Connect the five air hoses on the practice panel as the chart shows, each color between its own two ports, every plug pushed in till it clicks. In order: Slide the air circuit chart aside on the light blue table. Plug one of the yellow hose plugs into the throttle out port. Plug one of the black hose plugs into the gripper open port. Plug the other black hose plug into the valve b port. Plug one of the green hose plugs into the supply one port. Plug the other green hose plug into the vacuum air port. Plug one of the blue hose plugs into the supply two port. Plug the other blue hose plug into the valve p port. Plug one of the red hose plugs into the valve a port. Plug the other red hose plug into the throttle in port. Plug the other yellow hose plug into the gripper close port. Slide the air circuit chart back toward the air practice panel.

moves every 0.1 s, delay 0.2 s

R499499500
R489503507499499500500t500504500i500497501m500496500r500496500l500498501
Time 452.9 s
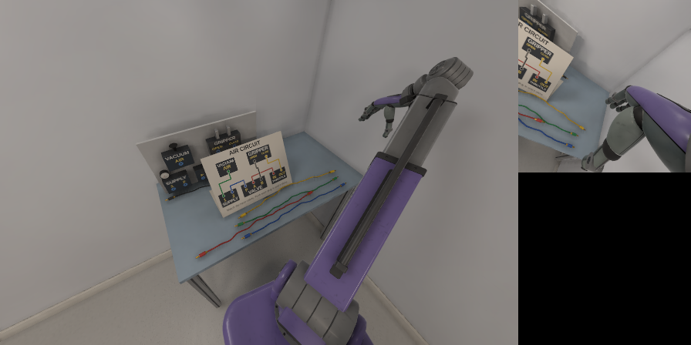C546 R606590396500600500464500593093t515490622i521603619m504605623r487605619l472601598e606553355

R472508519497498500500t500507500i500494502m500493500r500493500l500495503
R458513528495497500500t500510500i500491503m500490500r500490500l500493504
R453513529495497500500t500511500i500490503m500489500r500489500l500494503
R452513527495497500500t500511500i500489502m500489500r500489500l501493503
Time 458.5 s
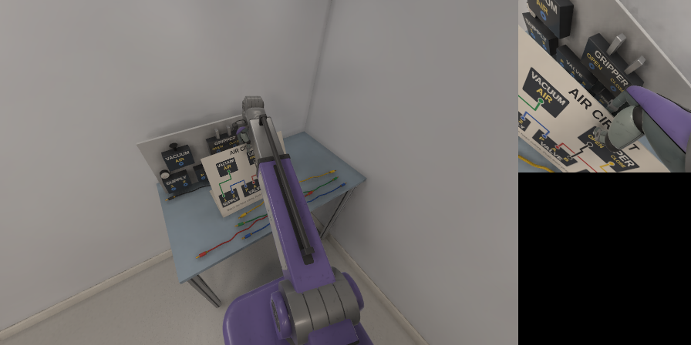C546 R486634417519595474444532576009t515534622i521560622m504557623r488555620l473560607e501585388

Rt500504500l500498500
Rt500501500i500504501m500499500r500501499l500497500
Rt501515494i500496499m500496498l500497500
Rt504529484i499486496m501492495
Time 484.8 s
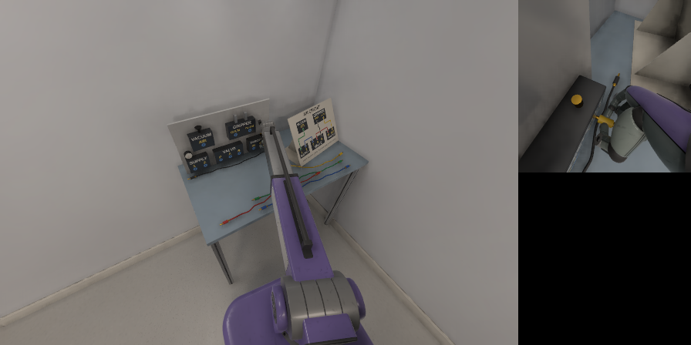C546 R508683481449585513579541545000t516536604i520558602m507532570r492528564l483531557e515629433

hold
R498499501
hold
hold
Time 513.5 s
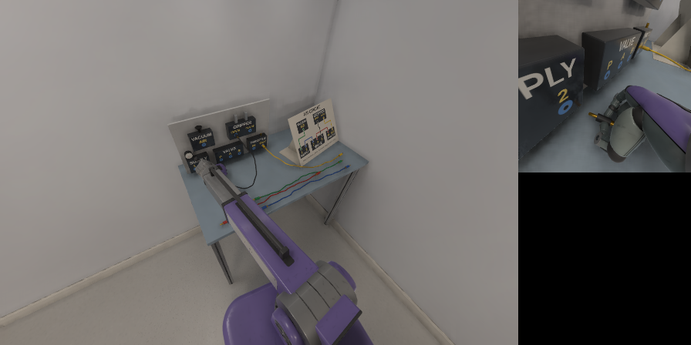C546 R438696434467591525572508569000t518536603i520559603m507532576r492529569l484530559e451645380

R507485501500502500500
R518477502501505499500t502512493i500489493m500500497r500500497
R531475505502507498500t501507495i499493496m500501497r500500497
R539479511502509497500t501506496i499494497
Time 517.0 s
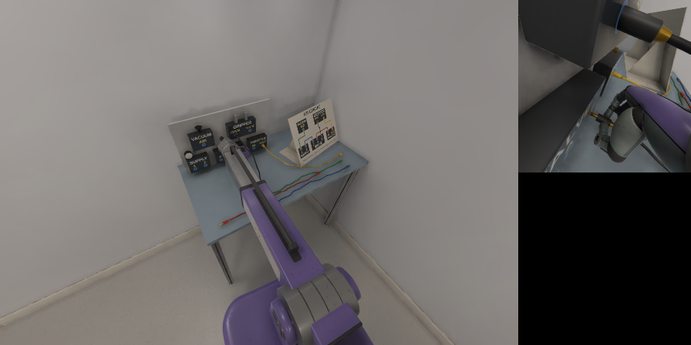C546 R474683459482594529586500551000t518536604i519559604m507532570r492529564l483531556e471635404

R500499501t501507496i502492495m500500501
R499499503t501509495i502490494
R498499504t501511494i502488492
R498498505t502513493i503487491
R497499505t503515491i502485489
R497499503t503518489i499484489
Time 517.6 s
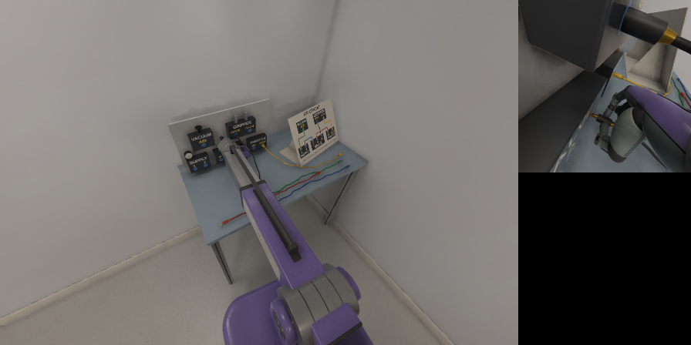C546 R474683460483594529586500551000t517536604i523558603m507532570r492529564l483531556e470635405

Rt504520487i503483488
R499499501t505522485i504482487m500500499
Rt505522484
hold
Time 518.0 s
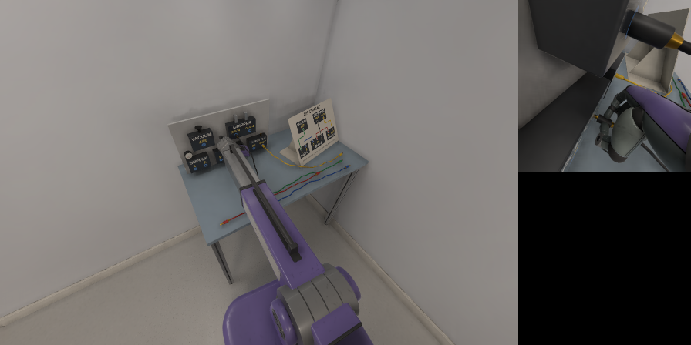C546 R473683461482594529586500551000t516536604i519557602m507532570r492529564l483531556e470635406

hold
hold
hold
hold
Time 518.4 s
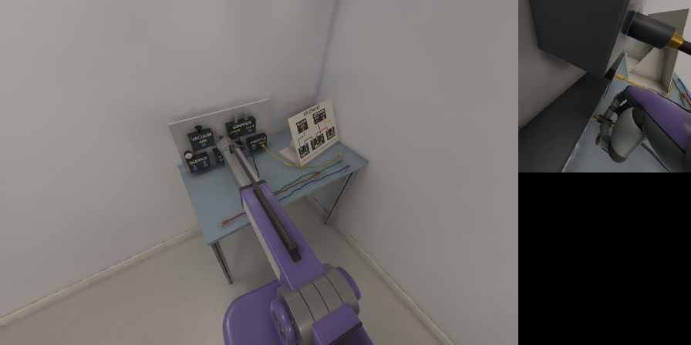C546 R473683461482594530586500551000t516537604i519557602m507532569r492529564l483531556e470635406

R499500503
R498501505
R497501506
R496501506
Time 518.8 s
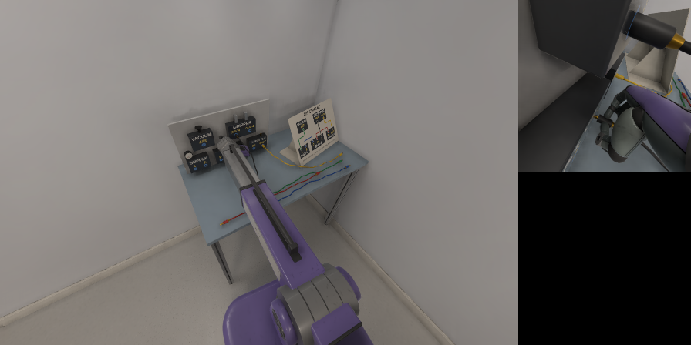C546 R473683461482594530586500551000t516537604i519557602m507532569r492529564l483531556e470635406

R495501506
R495502507
R494502507
R494502508
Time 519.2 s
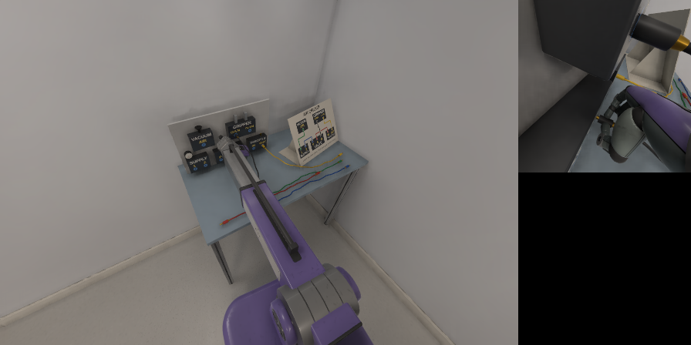C546 R472683462482594530586500551000t515537604i519557602m507532569r492529564l483531556e469635407

hold
hold
hold
hold
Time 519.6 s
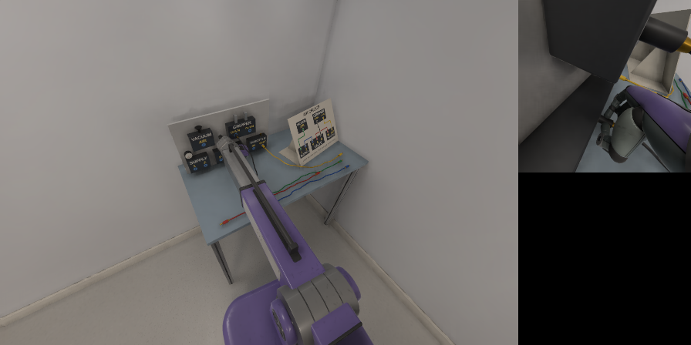C546 R471683463482594530586500551000t515537604i519557602m507532569r492529564l483531556e468635408

hold
R498502502t505519486i504483488
R499502500t502509495i501492496r500500499
R499502499t499500500i500501500r500500501
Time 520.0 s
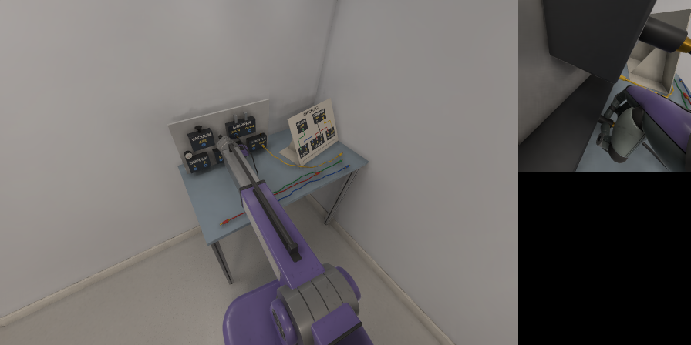C546 R472683463482594530586500551000t515537604i519557602m507532569r492529564l483531556e468635408

R499502500t500499500r499500500
Rr500500499
Rt500499499i500499500r500500499
Rt500497501i500501501
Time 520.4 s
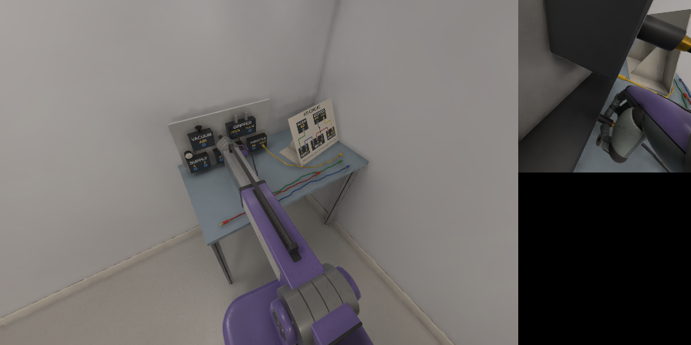C546 R472683462482594530586500551000t515536605i519560602m507532570r492528565l483531557e469635407

R500500499t500494500i499505502m500500503r500500502l500500502
R504495492t502493500i499506503r499501506l500499505
R509489483t502496499i498506502m500502511l499500507
R513486473501499501500t502499499i499503501m500501507l499501510
R513487465502498502500i500500501m500502508r500502505
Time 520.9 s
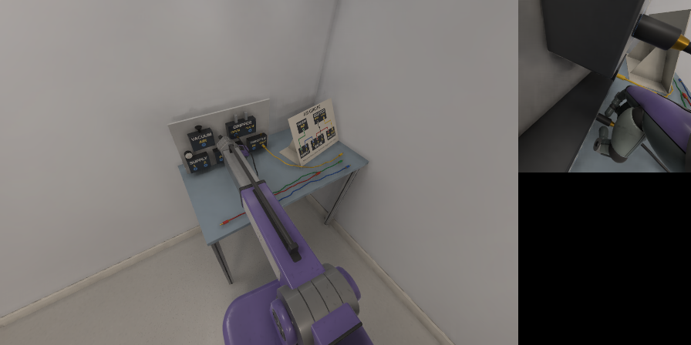C546 R473682460482594529586500551004t515529605i518565604m507532572r492529568l483531559e469635406

R514490458504497503500t501501500i500499500m500501503r500502505
R512492459504496504500m500501503r500501503
R509495472m499501503r499501503l500501502
Rl500501502
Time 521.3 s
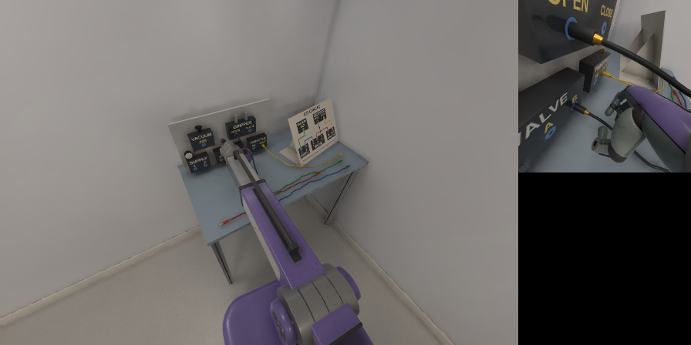C546 R477678446479592532584501554006t517529604i518566605m507534581r492531575l482532568e476631392

R501499499m499501503r500500502
Rm500501503r500500501l501500501
Rm500501503l501500501
Rm500501503 B499504500
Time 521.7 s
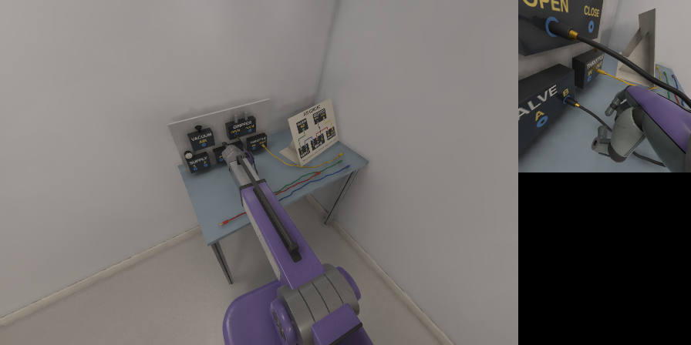C546 R479677441477591533583501555006t517530604i518566605m506535584r491531578l481533569e479631383

B497514500
Rl500500501 B494528500
B491541500
B489550500
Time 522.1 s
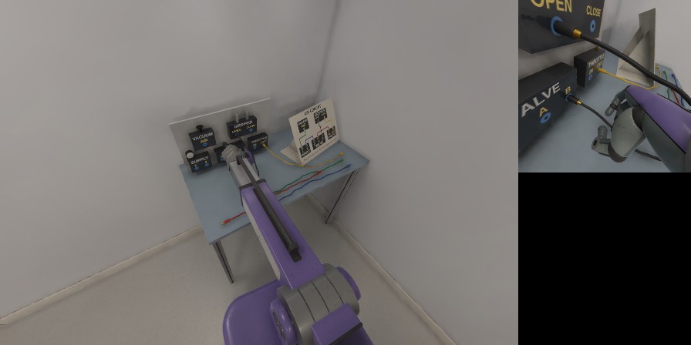C546 R478678441476591533583502555006t517530604i518566605m506536587r491532578l482532570e478631383

B488553500
B488552500
B490546500
B492536500
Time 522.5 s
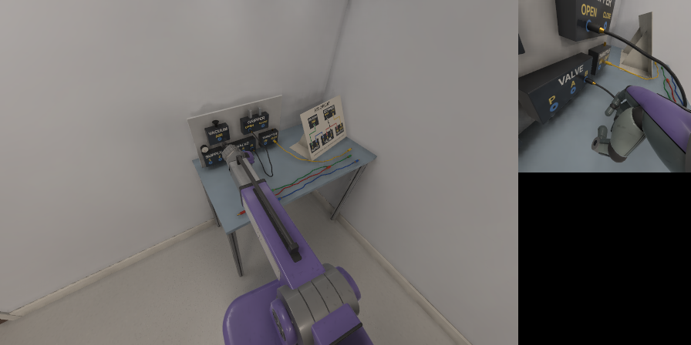C546 R479677441477592533583501555006t517530604i518566605m506536587r491532578l481532570e482630385

B495522500
hold
hold
hold
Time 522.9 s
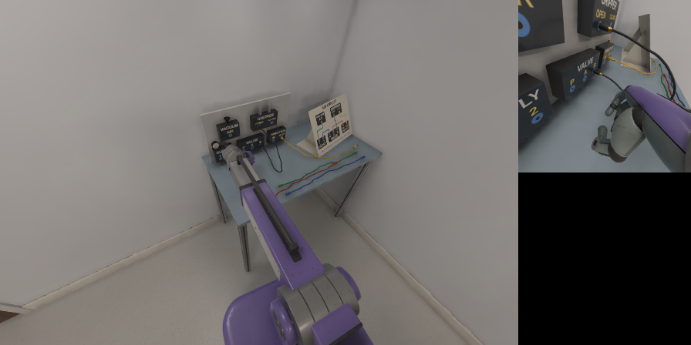C546 R479677442477591533583501555006t517530604i518566605m506536587r491532578l481532570e481631385

hold
R508500490500492500500
R517500482499485501500
R522500476499481502500
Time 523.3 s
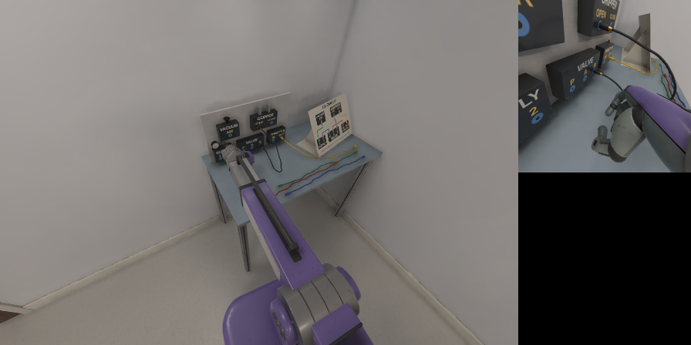C546 R479677441476592533583501556006t517530604i518566605m506536587r491532578l481532570e479631384

R521500476499480502500
R521501476500480501500
R521500477500480501500
R521500477499481501500
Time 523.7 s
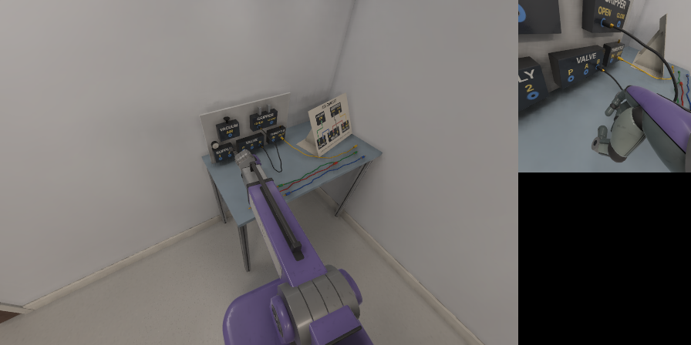C546 R486678432468591524566504575006t517530604i518566605m506536587r491532578l481532570e493630374

R521501477499481501500
R521501477499481501500
R520501478499480501500
R520501484498480500500
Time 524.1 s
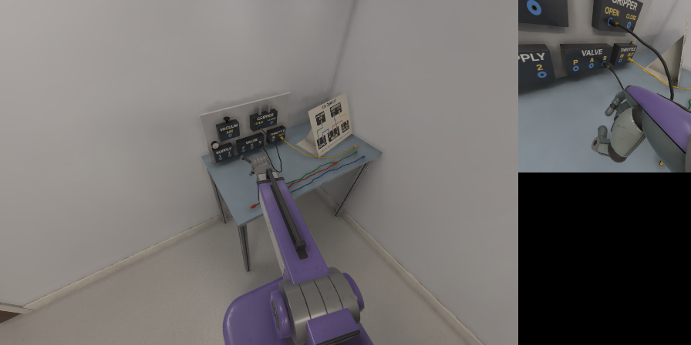C546 R495679421461591512540505591006t517530604i518566605m506536587r491532578l481532570e511631364

R521501489498480500500
R523501491499480500500
R525502489499481501500
R529503485499481501500
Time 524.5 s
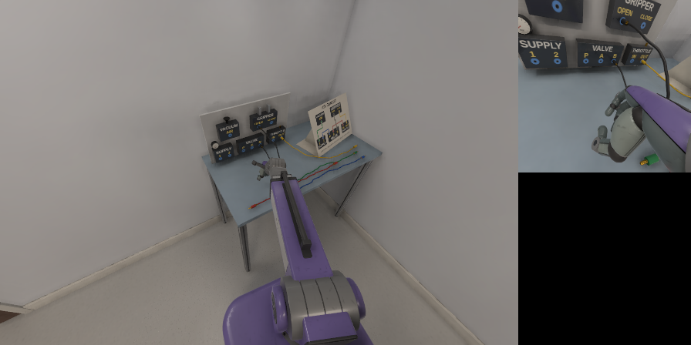C546 R502679416459591501517507598006t517530604i518566605m506536587r491532578l481532570e521631362

R533504482499480500500
R538505485500480500500
R541506491500480500500
R543507496499481500500
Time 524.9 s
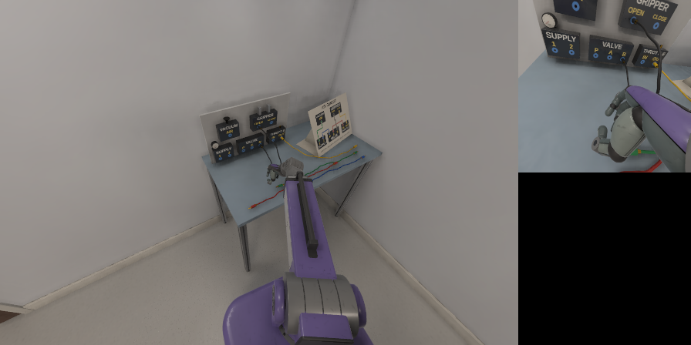C546 R514681409460591489490507599006t517530604i518566605m506536587r491532578l481532570e536632362

R540506498499483499500
R529504499500488499500
R514502500500494500500
R504501500
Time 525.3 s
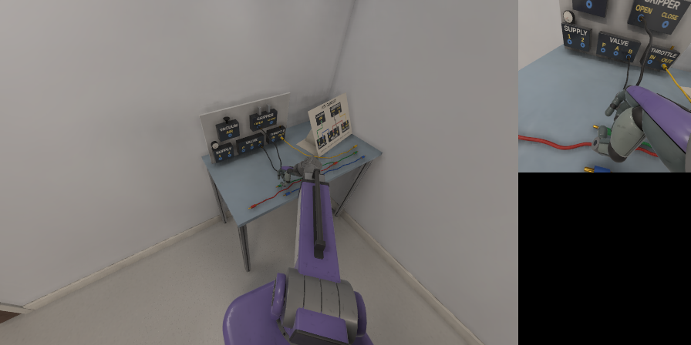C546 R531683407464591479465507593006t517530604i518566605m506536587r491532578l481532570e556634368

hold
hold
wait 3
R500500500
hold
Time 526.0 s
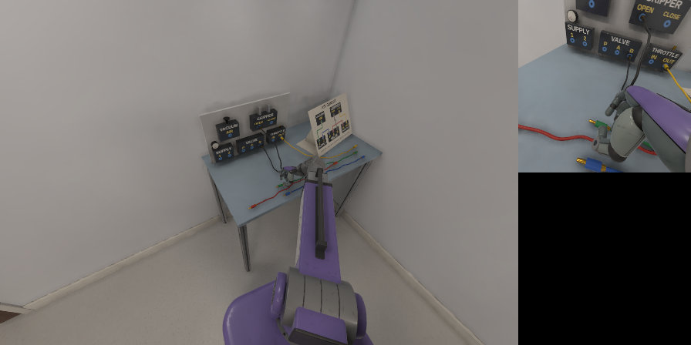C546 R532684407464591479463507593006t517530604i518566605m506536587r491532578l481532570e557635369

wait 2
R500510505496499496500
R500520510493498493500
R497524509494498494500
R495522503
R496517498
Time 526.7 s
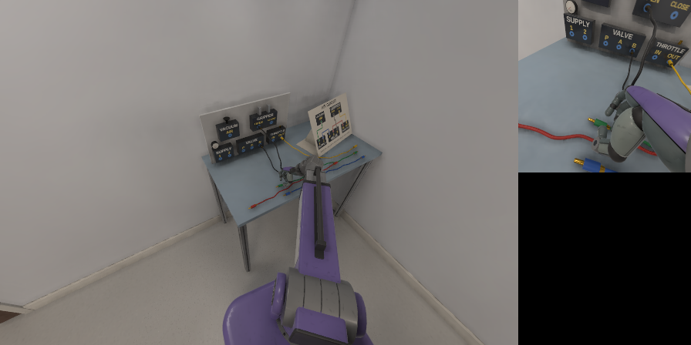C546 R532688409468591474463514592006t517530604i518566605m506536587r491532578l481532570e556636373

R498513497
R499506499
hold
R500503499t500503500i500499502
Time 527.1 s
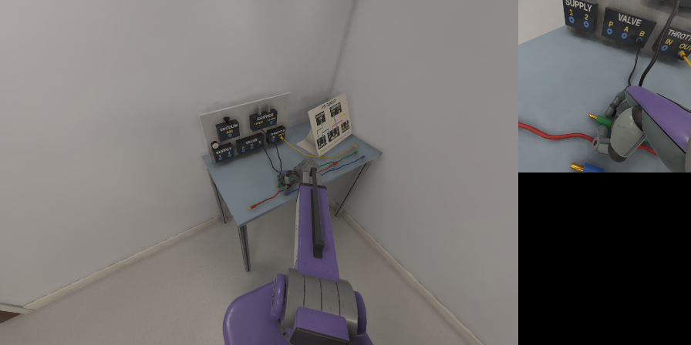C546 R531695410471591471462516591005t517530604i518564603m506536587r491532578l481532570e554642375

Rt500505500i500498502
Ri500498502
R500502498t500504500i500498502
Rt500499499i499501502
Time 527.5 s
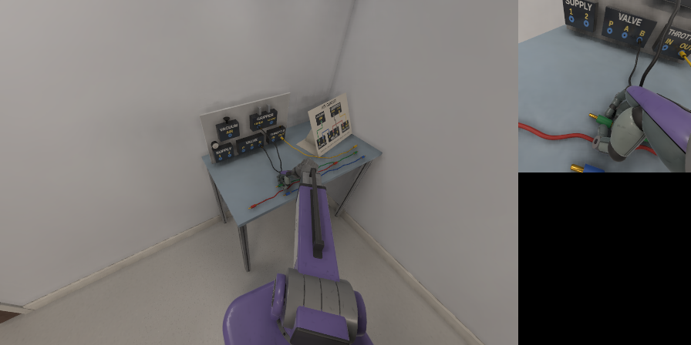C546 R530696410471591472462516591000t517533604i519560602m506536587r491532578l481532570e554642376

Rt500505497i500496500m500500498r500499498l501500499
Rt501511494i501491496m500498496r500499496l502499496
Rt502515492i503488494m500498496
Rt502515492m500498496r500499496l502499496
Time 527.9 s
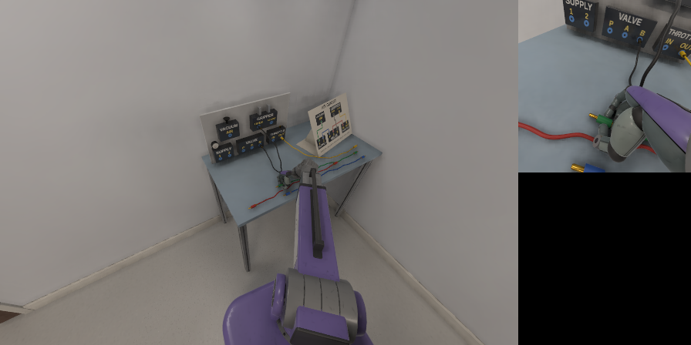C546 R530696410471591472462516591000t517534604i519558602m506536586r491531578l482532570e554642375

Ri503488493m500498496r500499496l502500496
Rm500498496r500499496l501499496
Rm500499496r500499496l501499496
Rm500499496r500499496l500499496
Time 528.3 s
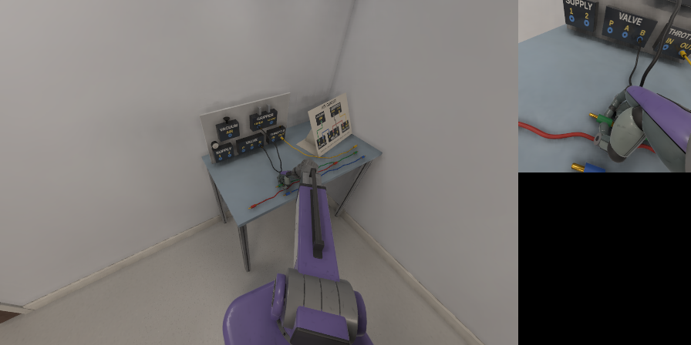C546 R530696410471591472462516591000t518536604i519558602m506533581r491530573l483531564e554642375

R500500500m500499496r500499496
R499494499m500499496r500499496l501500498
R496487499501501501500m500499496r500499496l501501498
R485479496503502503500t501512493i502489494m500500496r500500496
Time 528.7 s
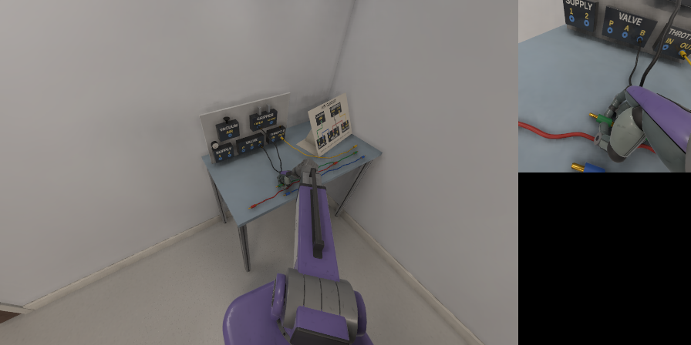C546 R530695410471591471462517591000t518536604i519558603m506532576r492529569l483530560e554642375

R472476496505504505500t501508495i502493496r500500496l500501499
R460479500505507504500t501506496i501494497m500500497l500500499
R453485508504510503500t501507495i498493496m500501498r500500497
R448489516502512502500t502509494i500491495
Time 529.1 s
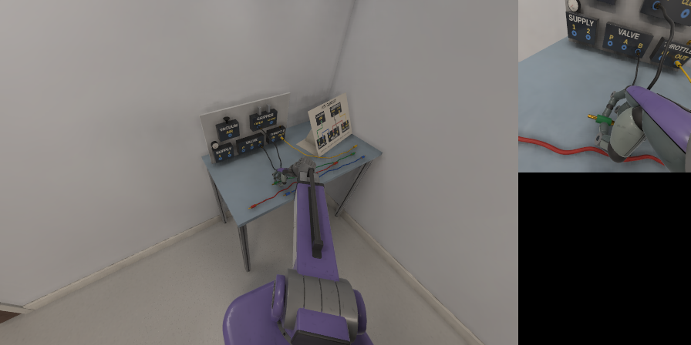C546 R523688409466591477465511593000t517536604i522558603m507532572r492528566l484531557e550637372

R447493521501514501500t502510494i502489494
R445495523500515501500t502512493i502488493r500501498
R446496523500515501500t502513492i500487492
R446496523501516501500t502514491i496488492
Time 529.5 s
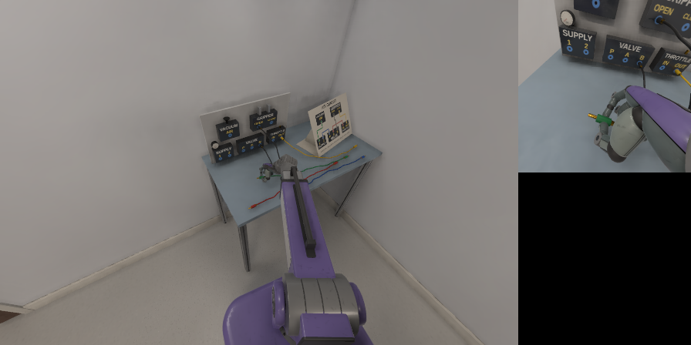C546 R502684416462591485482508598000t518536604i524558603m507533570r492528565l483531556e532634371

R447496522502517500500t503514491i498487491
R452497519502519500500
R457497518502521500500
R463498516502521500500
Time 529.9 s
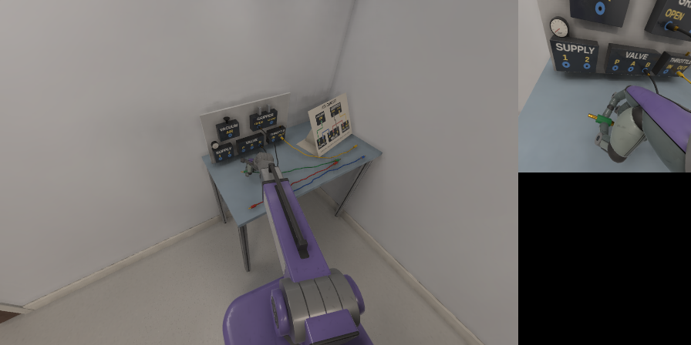C546 R480683425459591494504508600000t517536605i521558603m507533570r492529564l483531556e511634375

R467499514502521500500
R470499512503521499500
R472499511503521499500
R474500511502521499500
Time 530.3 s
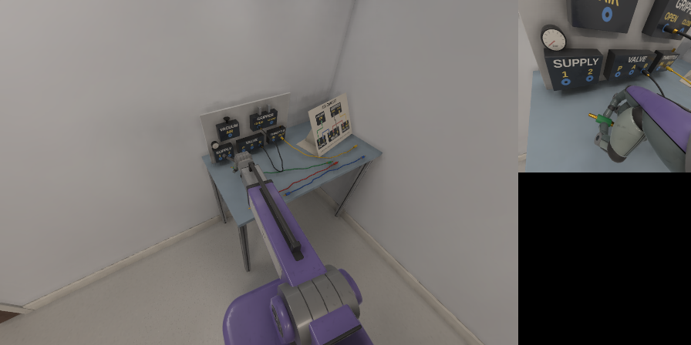C546 R466682432460591508532506594000t517536605i520558603m507533570r492529564l483531556e492634377

R476500511502521499500
R479500510502521499500
R482500508501521499500
R486501507501521499500
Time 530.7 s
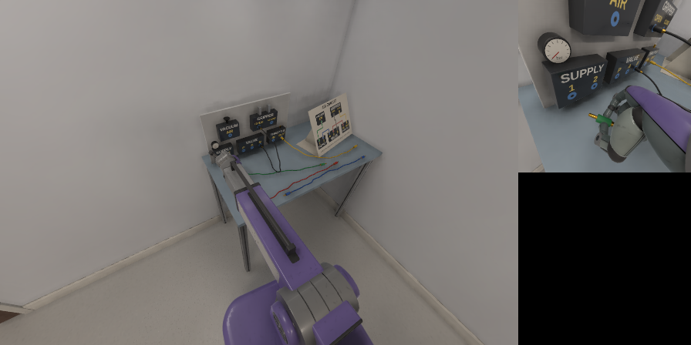C546 R455683438466591523561502579000t517536605i520558603m507533570r492529564l483531556e469635380

R489501507501521499500
R492501506501520499500
R493500505500518499500
R496500503500512500500t503512492i501489493
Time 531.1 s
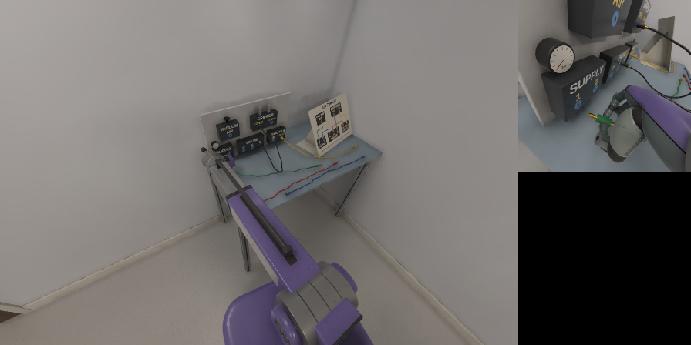C546 R450683441474591532579501562000t517536605i520558603m507533570r492529564l483531556e459636383

R499499502500506500500t503508495i501493496m500500499
R501499500t502506496i499494496
Rt502506496
hold
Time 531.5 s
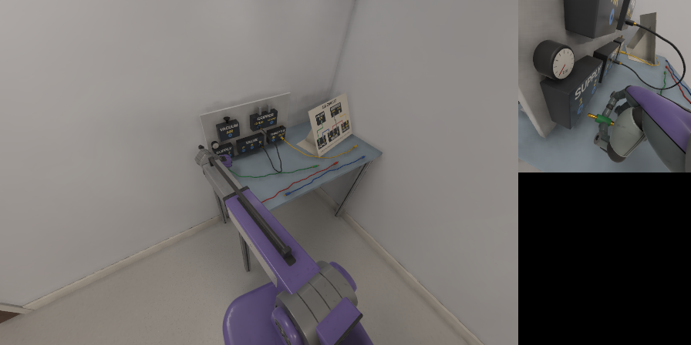C546 R449683442480591535587500549000t518536605i522558604m507533570r492529564l483531556e451636387

Ri501493497
hold
hold
hold
